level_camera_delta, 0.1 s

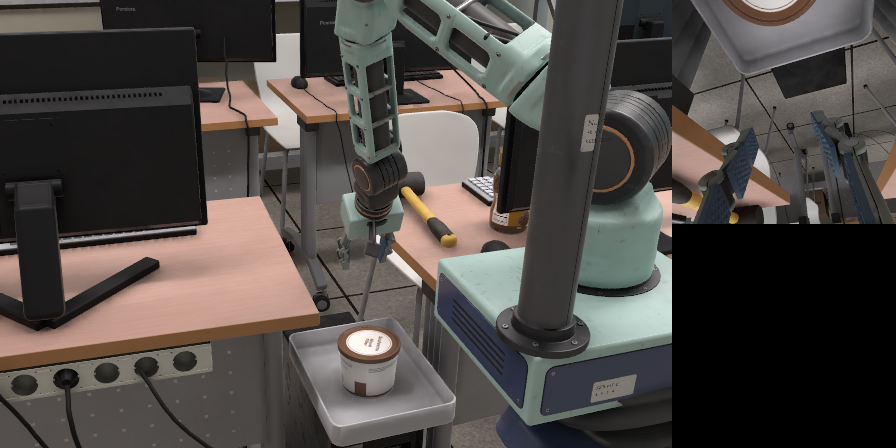R 58 612 1240, -5 82 57, -97 10 -23, 60. Camera 1339, 0 40 91, 100 -1 0

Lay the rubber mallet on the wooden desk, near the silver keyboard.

R512474547495501498500
